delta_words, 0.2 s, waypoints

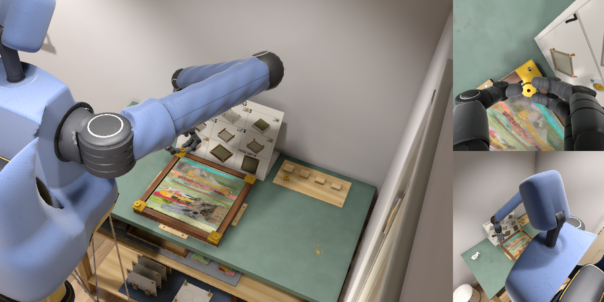R -113 1501 1534, 0 100 0, 89 0 46, 13, tips 0 -21 158, 15 14 160, -15 16 160. Base. Camera 1571, 3 70 72, 100 -5 0

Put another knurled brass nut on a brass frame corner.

R left 8 down 7 away 19 tipaway 0 close 13t500504498i500498499m500497499 B500500500
